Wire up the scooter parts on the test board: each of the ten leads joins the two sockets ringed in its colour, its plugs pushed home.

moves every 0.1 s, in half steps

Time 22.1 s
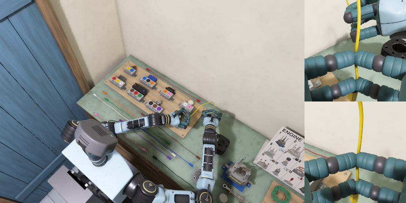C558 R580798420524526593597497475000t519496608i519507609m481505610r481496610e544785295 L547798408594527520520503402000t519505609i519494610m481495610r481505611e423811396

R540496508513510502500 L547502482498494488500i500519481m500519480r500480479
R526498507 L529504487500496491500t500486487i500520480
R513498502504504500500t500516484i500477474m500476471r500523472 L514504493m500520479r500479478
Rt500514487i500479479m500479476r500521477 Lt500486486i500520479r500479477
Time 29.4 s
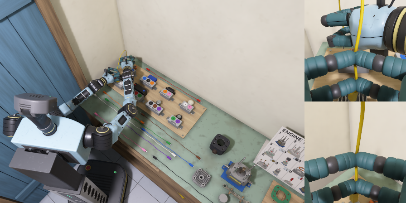C558 R442814545490521597599500510000t519496609i519507609m481506610r481495610e452792415 L429814513562521576578500437000t519505609i519494610m481495610r481506611e337807421

R503518476t500510492 L487518484
R504524473 L484524483
R503520480 L489520488
R500512491 L495512496
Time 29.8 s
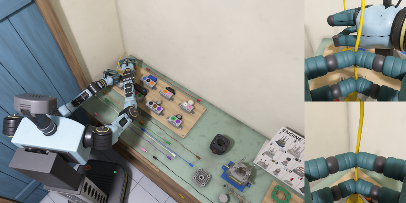C558 R443817542490521597599500510000t519496609i519507609m481506610r481495610e454795412 L427817511562521576578500437000t519505609i519494610m481495610r481506611e336809418

R496508497 L497508499
R496504500 L498504501
R497502499
R496502497 L499502498
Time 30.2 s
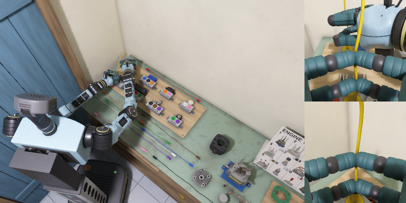C558 R443819542490521597599500510000t519496609i519507609m481506610r481495610e453795413 L427819512562521576578500437000t519505609i519494610m481495610r481506611e336809418

R496502497 L499502498
R496502497 L500504500
R497502499 L498504501
R497502499 L498504501
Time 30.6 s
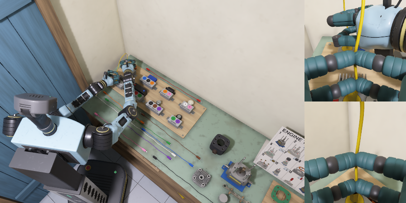C558 R443820542490521597599500510000t519496609i519507609m481506610r481495610e453795413 L427819512562521576578500437000t519505609i519494610m481495610r481506611e336809418

R497502499
R496502497 L497502499
R495502498 L496502500
R493504499t500509493i500486489m500485487r500514488 L494504501
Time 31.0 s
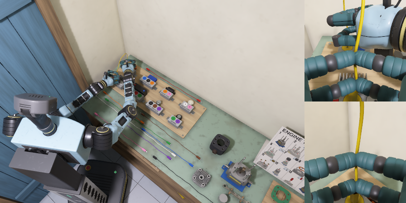C558 R443820543490521597599500510000t519496609i519507609m481506610r481495610e452794414 L427820512562521576578500437000t519505609i519494610m481495610r481506611e337809418

Rt500507495i500489492m500488490r500511491 L492504502
R493502499t500505496i500492494m500491493r500508493 L491504500
Rt500503498i500495496m500494495r500506496 Lt500491492i500514488m500514488r500485487
Rr500506496 L497502499t500492494i500511491m500511491r500488490
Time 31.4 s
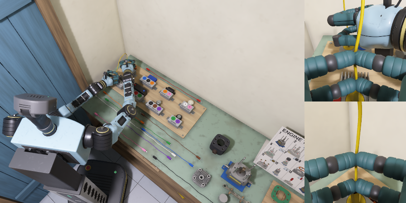C558 R442821543490521597599500510000t519495609i519507610m481506611r481495610e451793414 L426820512562521576578500437000t519505609i519494610m481495610r481506611e336809418

Lt500494496i500508494m500509494r500491493
Lt500496497i500505496m500506496r500494495
hold
hold
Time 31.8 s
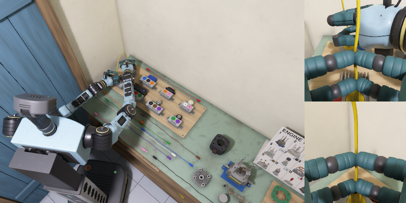C558 R442821543490521597599500510000t519495610i519507610m481506611r481495610e451793415 L426821512562521576578500437000t519505610i519493610m481495610r481506611e336809418

Li500506496
hold
R499502498 L497502499
R497510499 L498508501
R498516501 L499516503
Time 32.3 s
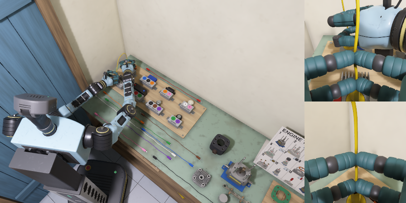C558 R442821543490521597599500510000t519495610i519507610m481506611r481495610e451793415 L426821512562521576578500437000t519505610i519493610m481495610r481506611e336809418

R499516498 L498520501
R500518496 L496518500
R503520496 L497518499
R504520498 L500520500
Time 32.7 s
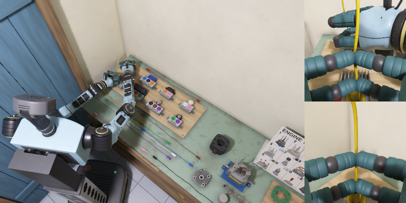C558 R442823543490521597599500510000t519495610i519507610m481506610r481495610e450792416 L426822512562520576578500437000t519505610i519493610m481495610r481506610e337809418

R504520503t500504497 L502522504
R502520504 L501524506
R501522502 L499520507
L498520505
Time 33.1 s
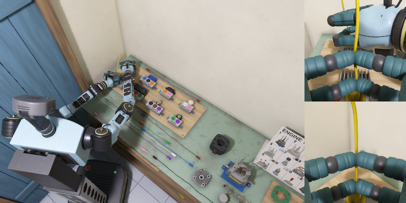C558 R442823543490520597599500511000t519495610i519507610m481506610r481495610e449790417 L426823512562520576577500437000t519505610i519493610m481495610r481506610e338808418

hold
hold
R500514500 L497510504
R498504501 L498502501
R498498501 L497498499
